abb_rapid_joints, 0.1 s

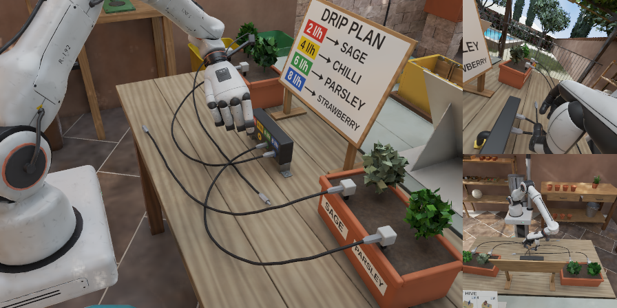R joints -40 45 83 -71 107 126, 582 213 112, 20 -23 -95, -22 -96 18, 12, tips 24 43 154, 25 91 157, 9 62 105, -14 57 93, -30 56 84. Torso joints 518. Base. Camera 210 -583 683, 30 75 -59, 93 -38 0
MoveAbsJ [-40.0,44.7,83.0,-70.9,107.0,126.2], vmax, fine, tool0;
g_MoveTo 11.9;
Set_thumb [24.3,43.1,154.4];
Set_index [24.9,90.7,156.8];
Set_middle [9.1,61.8,105.1];
Set_ring [-14.1,56.7,93.4];
Set_little [-30.5,55.9,84.3];
Set_torso [518.2];
Set_base [0.0,0.0,0.0];

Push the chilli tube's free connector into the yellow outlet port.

MoveAbsJ [-36.5,45.4,79.2,-67.8,114.7,125.2], vmax, fine, tool0;
g_MoveTo 12.3;
Set_thumb [24.4,43.2,154.3];
Set_index [24.8,90.4,156.8];
Set_middle [9.0,62.2,104.6];
Set_ring [-14.3,56.4,92.7];
Set_little [-29.9,55.7,84.0];
